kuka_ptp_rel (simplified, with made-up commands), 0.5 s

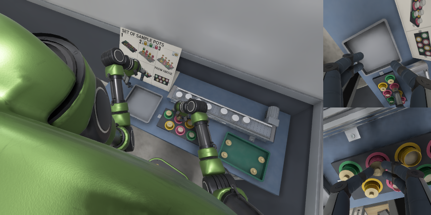R joints -39 11 78 31 -62 126, 435 133 53, 0 0 -100, -9 -100 0, 15, tips 0 -15 144, 12 16 146, -12 17 146. L joints 41 1 115 36 -96 125, 426 431 202, -1 0 -100, 91 -42 0, 53, tips 0 35 145, 12 -34 147, -12 -35 146. Torso joints 824. Base. Camera 84 35 928, 36 23 -91, 55 -84 0

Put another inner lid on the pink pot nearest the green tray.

R: PTP_REL {A1 0.19, A2 -0.64, A3 3.82, A4 -0.97, A5 -2.62, A6 2.17}
R: GRIP(50.8)
R: SET_thumb({thumb_x 0.0, thumb_y -26.4, thumb_z 5.1})
R: SET_index({index_x 0.0, index_y 22.0, index_z 2.8})
R: SET_middle({middle_x 0.0, middle_y 21.0, middle_z 2.8})
L: GRIP(53.2)
